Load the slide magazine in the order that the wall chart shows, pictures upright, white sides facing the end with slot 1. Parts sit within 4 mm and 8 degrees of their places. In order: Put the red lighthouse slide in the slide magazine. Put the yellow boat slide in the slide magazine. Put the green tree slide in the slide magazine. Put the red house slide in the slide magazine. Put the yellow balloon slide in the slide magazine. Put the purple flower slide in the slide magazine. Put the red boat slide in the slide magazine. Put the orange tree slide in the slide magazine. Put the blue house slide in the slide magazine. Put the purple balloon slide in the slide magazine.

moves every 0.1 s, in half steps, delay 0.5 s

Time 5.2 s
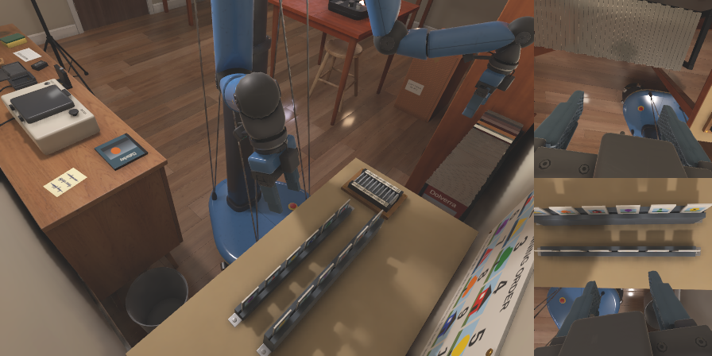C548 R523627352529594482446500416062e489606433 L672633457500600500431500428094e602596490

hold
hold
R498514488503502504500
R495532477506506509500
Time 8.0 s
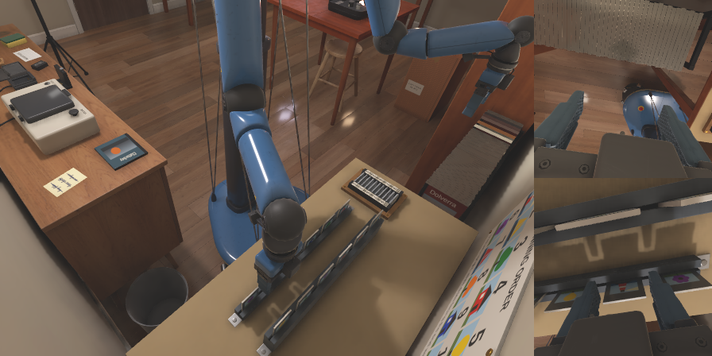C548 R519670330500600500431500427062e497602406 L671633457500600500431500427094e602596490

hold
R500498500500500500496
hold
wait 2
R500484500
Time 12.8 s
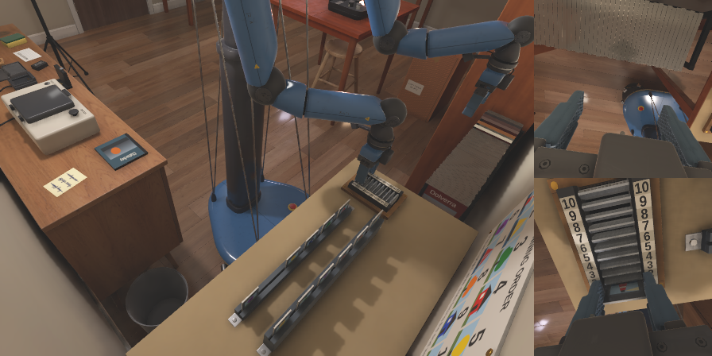C548 R588671415500600500431500427049e510603426 L671633457500600500431500427094e602596490

hold
hold
R498484500
R498464500
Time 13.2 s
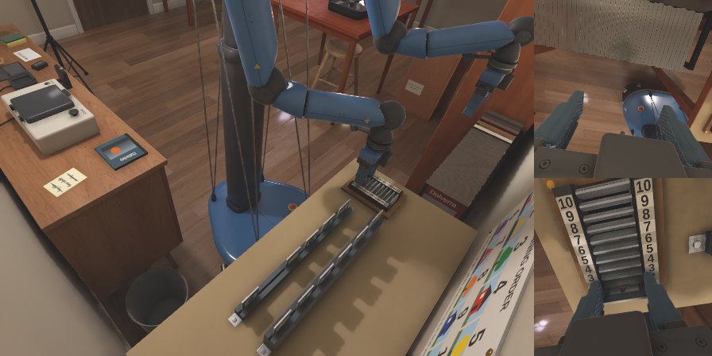C548 R588672415500600500431500427058e510603426 L672633457500600500431500427094e602596490

R499444496
R500432490
R499432478
R498442464
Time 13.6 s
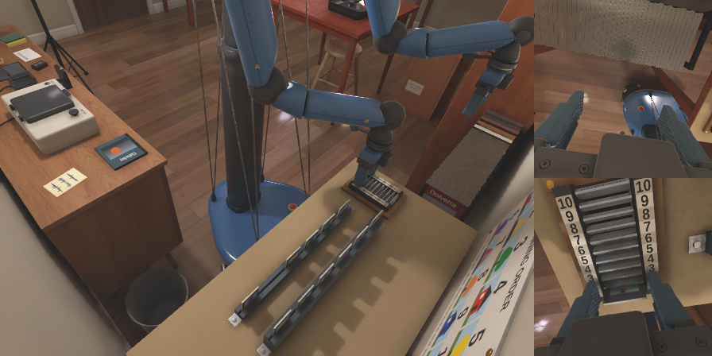C548 R588672415500600500431500427062e510603426 L672633457500600500431500427094e602596490

R497458447
R494474434
R493488420
R493496408
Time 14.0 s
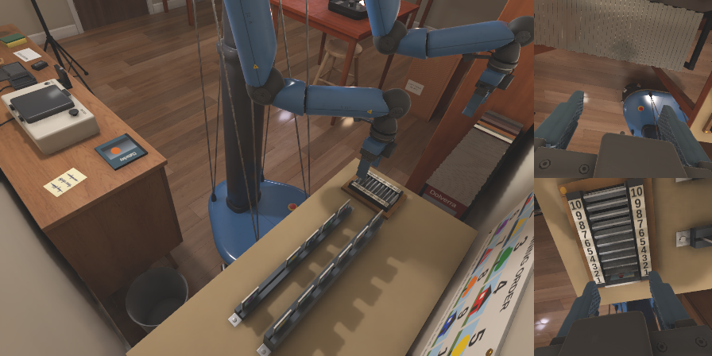C548 R588661414500600500431500427062e509604426 L671633457500600500431500427094e602596490

R493500399
R491500398
R492502404
R494506413
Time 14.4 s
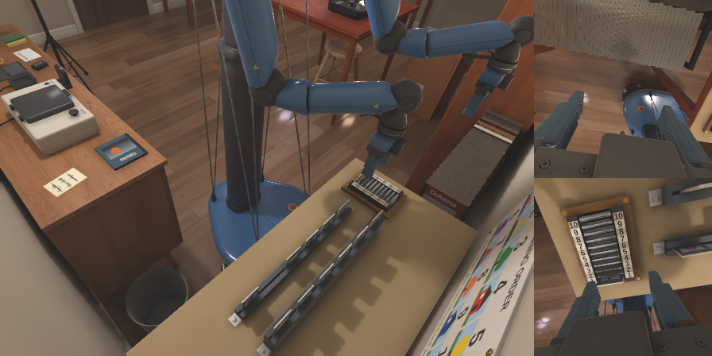C548 R587652403500600500431500427062e511603423 L672633457500600500431500427094e602596490

R495508436
R496510460
R498506482
hold
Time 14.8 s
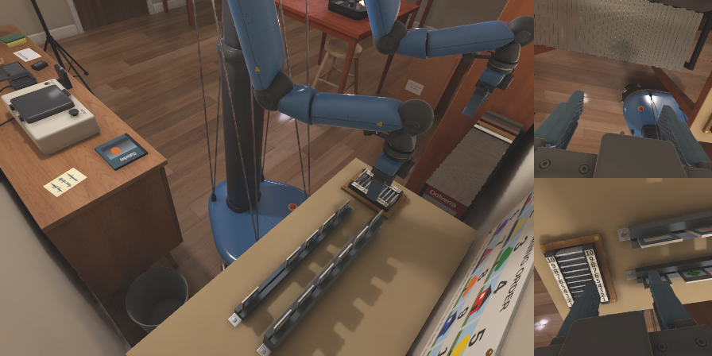C548 R586651382500600501431500427062e515601417 L672633457500600500431500427094e602596490

hold
hold
hold
hold
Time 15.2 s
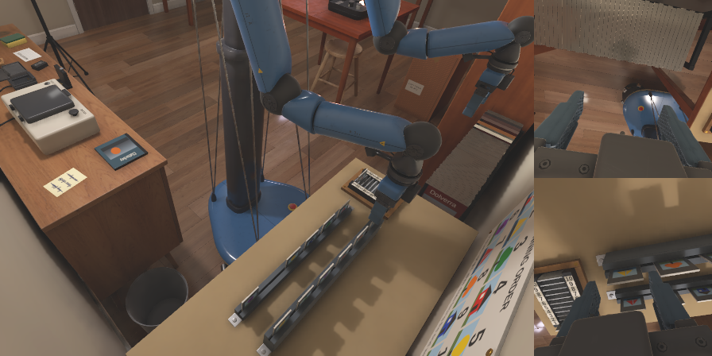C548 R584653366500600501431500427062e518599410 L672633457500600500431500427094e602596490

R500514502
R502526502
R502528502
R500524500
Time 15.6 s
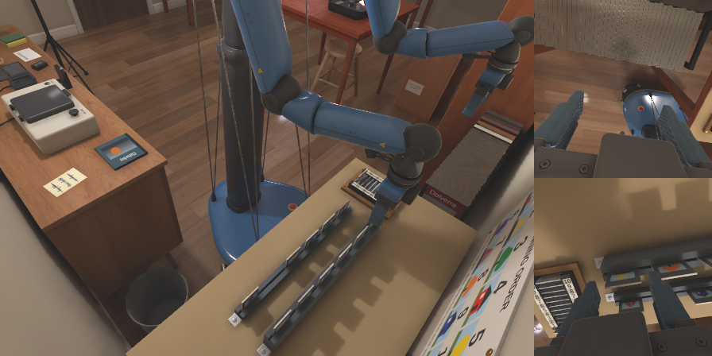C548 R585653366500600500431500427062e518599410 L671633457500600500431500427094e602596490

R500520500
R500512500
R500504500
hold
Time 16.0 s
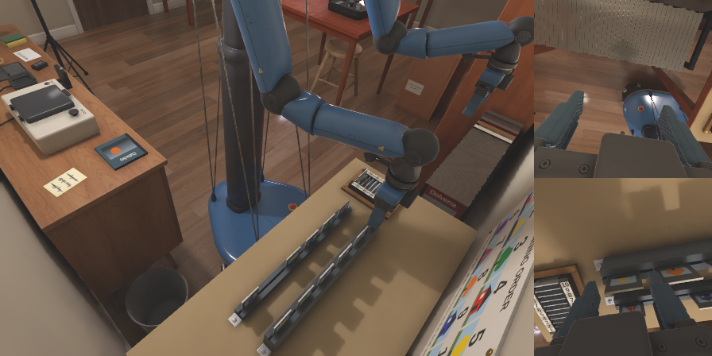C548 R585658367500600500431500427062e518599410 L671633457500600500431500427094e602596490

R498500500500500500485
hold
hold
hold
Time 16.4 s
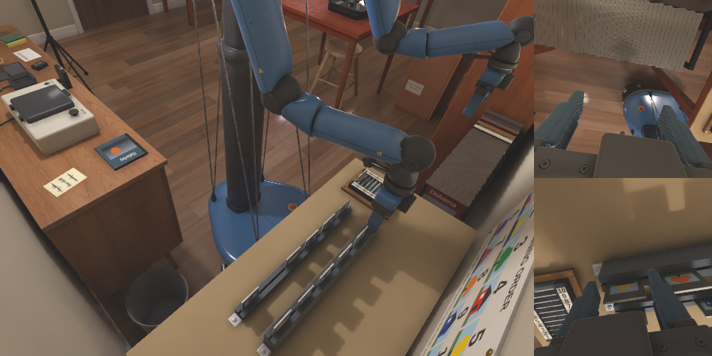C548 R585661367500600500431500427062e518599410 L672633457500600500431500427094e602596490

R500498502500500500496
hold
R500500500
hold
hold
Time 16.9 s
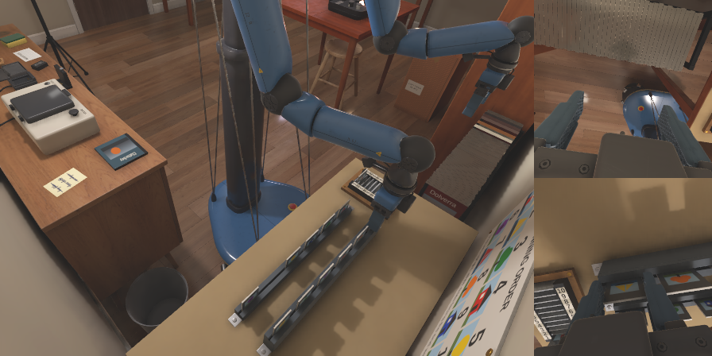C548 R585661367500600500431500427049e518599410 L672633457500600500431500427094e602596490

R500484500
R500466500
R501446504
R500436510
R501440524
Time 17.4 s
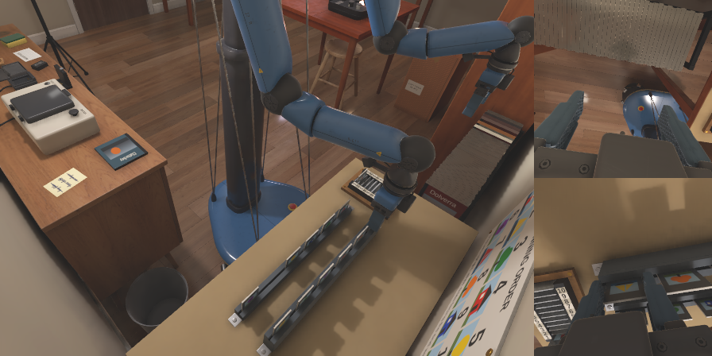C548 R585661367500600500431500427049e518599410 L672633457500600500431500427094e602596490

R505454542
R507470564
R509484582
R510494596
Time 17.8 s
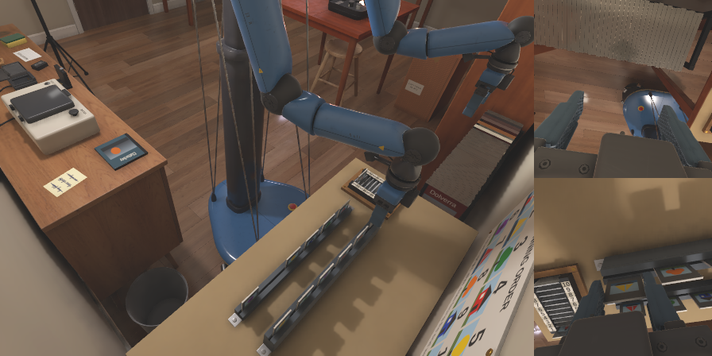C548 R585652367500600500431500427049e518599411 L672633457500600500431500427094e602596490

R513498601
R510504598
R511510590
R510522576
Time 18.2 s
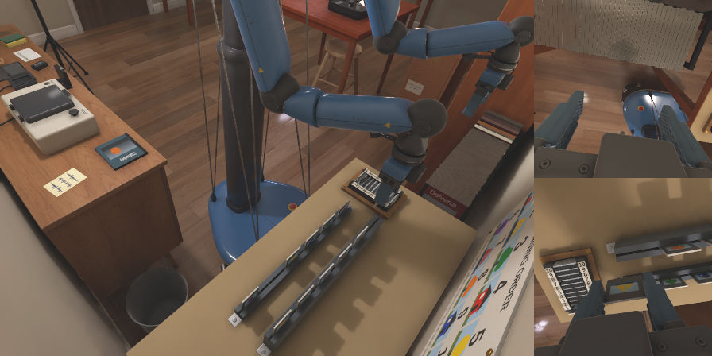C548 R586643378500600500431500427049e516601416 L672633457500600500431500427094e602596490

R506532560
R505546544
R502554530
R501550516
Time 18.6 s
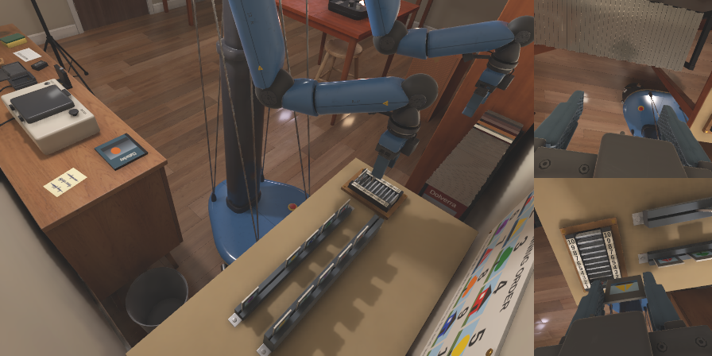C548 R589643397500600499431499427049e514602421 L672633457500600500431500427094e602596490

R501538506
R500520502
hold
hold
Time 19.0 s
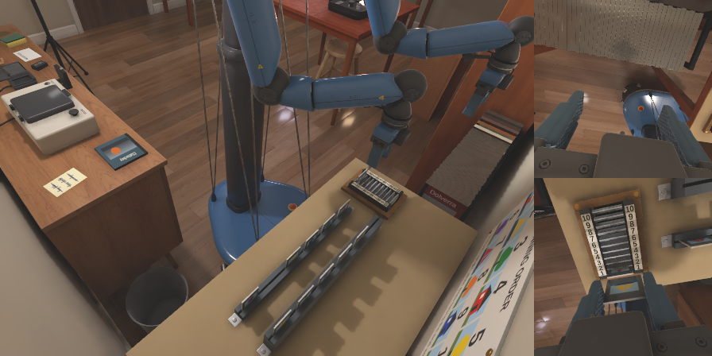C548 R590652412500600500431500427049e512603425 L672633457500600500431500427094e602596490

hold
hold
R500516498
R500534498
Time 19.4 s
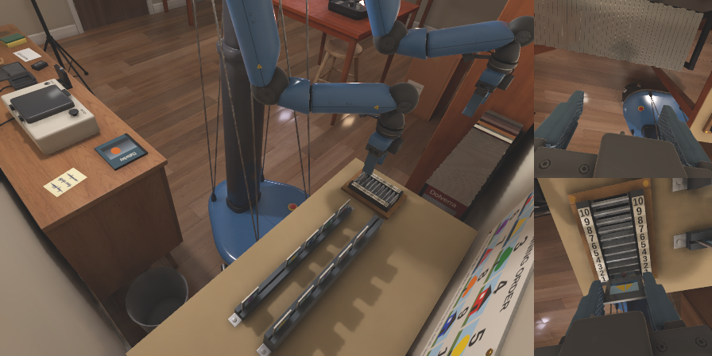C548 R590659413500600500431500427049e512603425 L672633457500600500431500427094e602596490

R500536500
R500532500
R500530500
R500528500
R500524500
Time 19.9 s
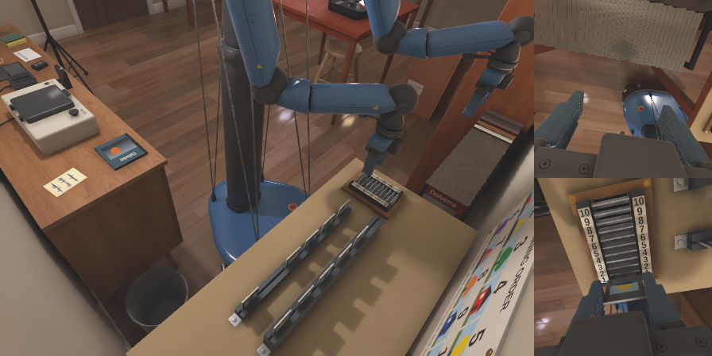C548 R590661413500600500431500427049e512603425 L671633457500600500431500427094e602596490

R500518500
R500510500
R498504500500500500513
R498502500
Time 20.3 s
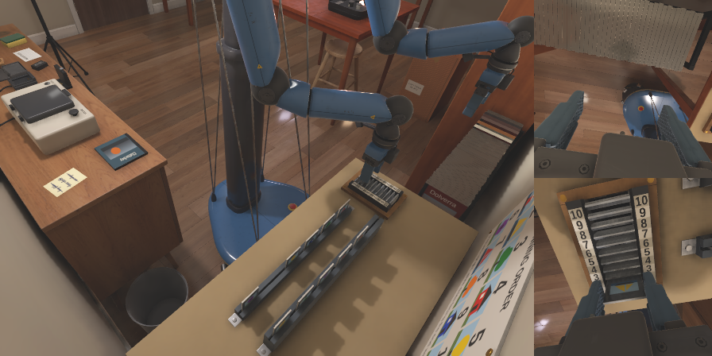C548 R590668413500600500431500427049e512603425 L672633457500600500431500427094e602596490

hold
hold
hold
hold
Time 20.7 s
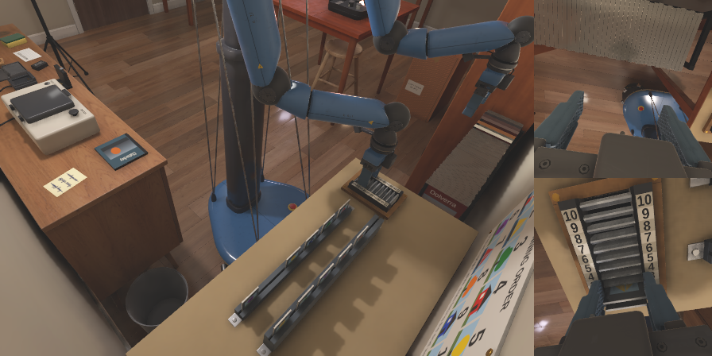C548 R591672413500600500431500427049e512603425 L672633457500600500431500427094e602596490

hold
hold
R500484500
R500468500
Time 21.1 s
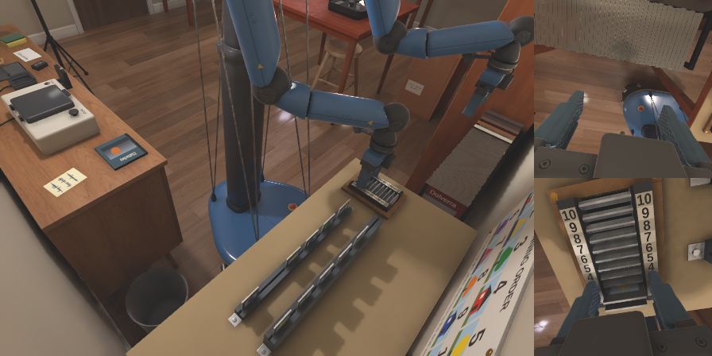C548 R590672413500600500431500427062e512603425 L671633457500600500431500427094e602596490

R497460496
R489458488
R475464468
R459474449500500500500
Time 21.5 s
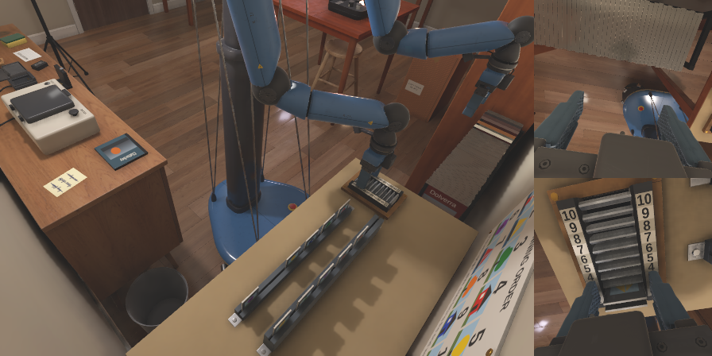C548 R590672413500600500431500427062e512603425 L672633457500600500431500427094e602596490

R445486434
R439494423
R438498419
R438500419
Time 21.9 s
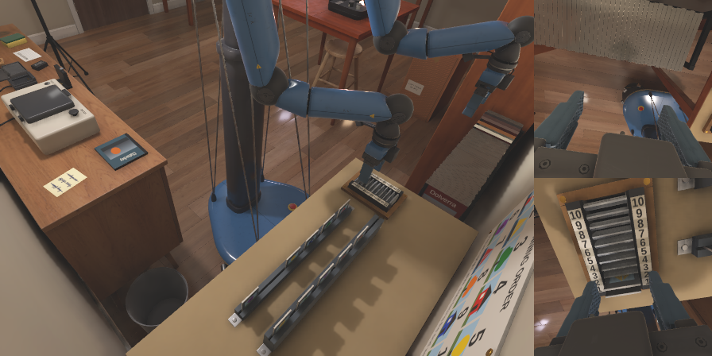C548 R590664412500600500431500427062e511603425 L672633457500600500431500427094e602596490

R436500419
R436502421
R441504424
R449506433
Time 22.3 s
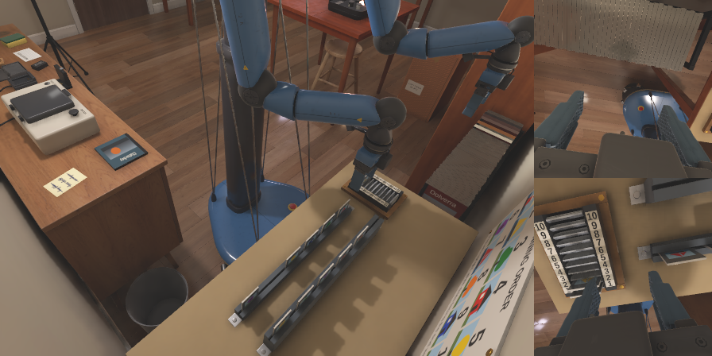C548 R579661398500600500431501427062e503605424 L671633457500600500431500427094e602596490

R463510451498500500500
R477512470
R489506486
hold
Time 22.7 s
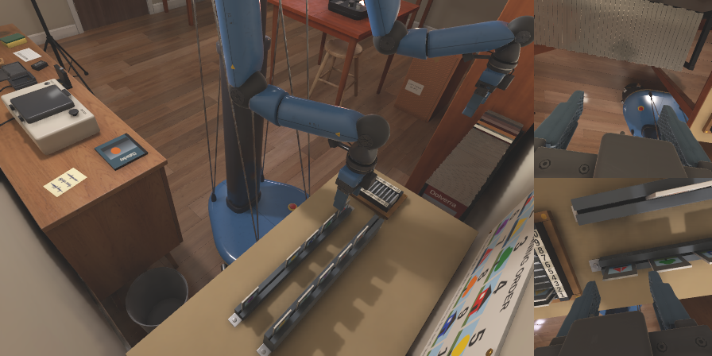C548 R563661379500600501431501427062e497605424 L672633457500600500431500427094e602596490

R500500500
hold
hold
hold
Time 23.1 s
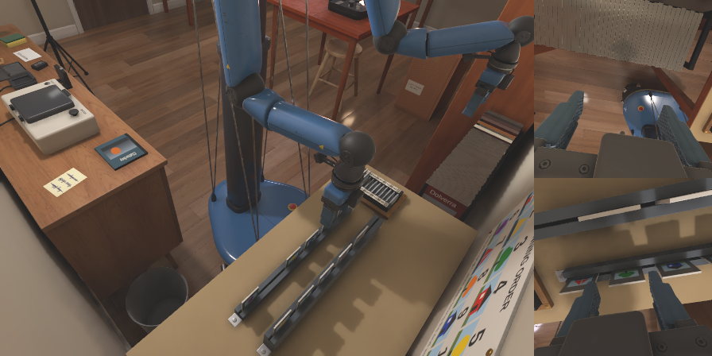C548 R556663369500600500431500427062e497605423 L671633457500600500431500427094e602596490

R502512500
R502524502
R500528502
R500526500
R500520500
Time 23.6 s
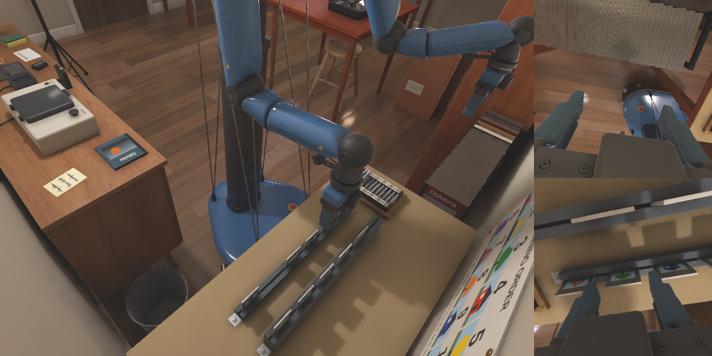C548 R556663369500600500431500427062e497605423 L671633457500600500431500427094e602596490

R500510500
R500504500
hold
hold
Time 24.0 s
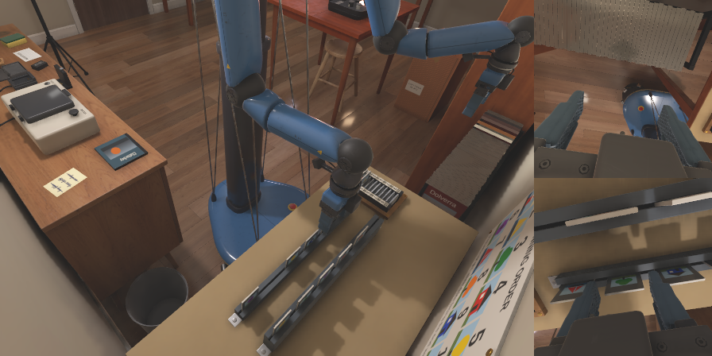C548 R556668369500600500431500427062e497605423 L672633457500600500431500427094e602596490

R500500500500500500485
hold
hold
hold
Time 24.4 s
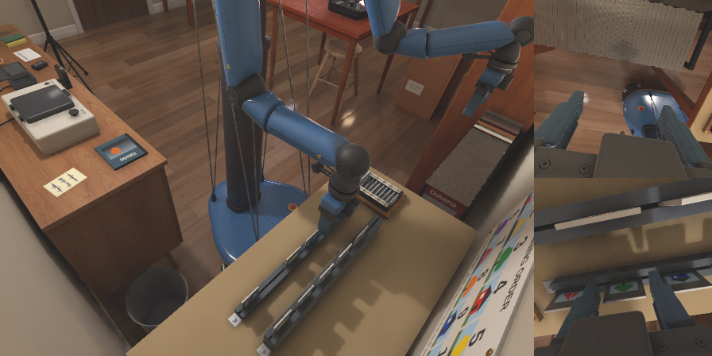C548 R556670369500600500431500427062e497605423 L671633457500600500431500427094e602596490

R500498500500500500496
hold
hold
hold
R498482500
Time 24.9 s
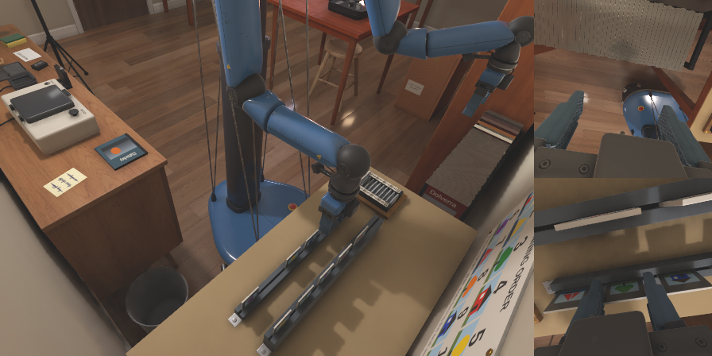C548 R556670369500600500431500427049e497605422 L672633457500600500431500427094e602596490

R500462502
R503444505
R508434511
R519440525
R535456540
R551474559
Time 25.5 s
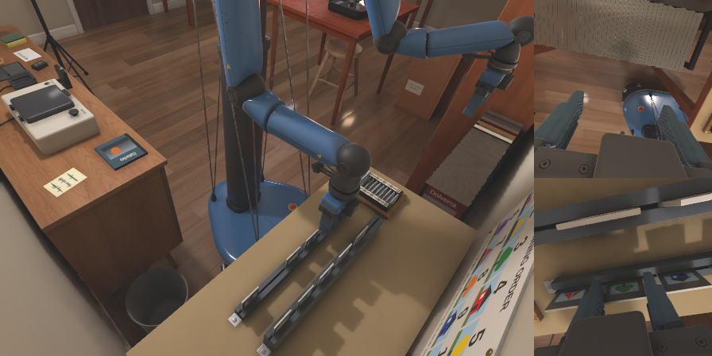C548 R556667369500600500431500427049e497605423 L672633457500600500431500427094e602596490

R562488573
R568496580
R573500583
R575502586
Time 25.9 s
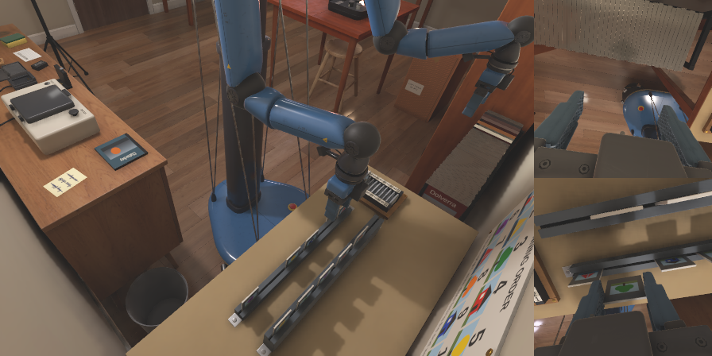C548 R558656372500600500431500427049e497605423 L671633457500600500431500427094e602596490

R573502585
R567510578
R559520567
R540526545
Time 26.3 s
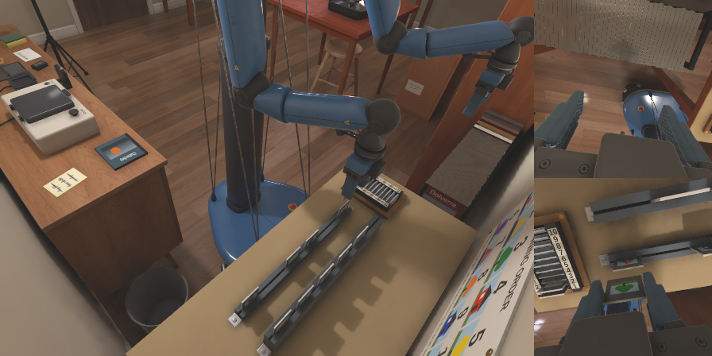C548 R571652386500600499431499427049e501605423 L672633457500600500431500427094e602596490

R519528523
R506518507
R500506502
hold
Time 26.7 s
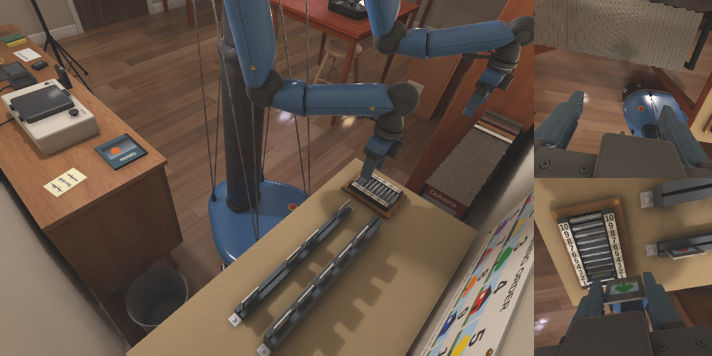C548 R589654406500600499431499427049e512603424 L672633457500600500431500427094e602596490

hold
R500516500
R502534500
R502538498
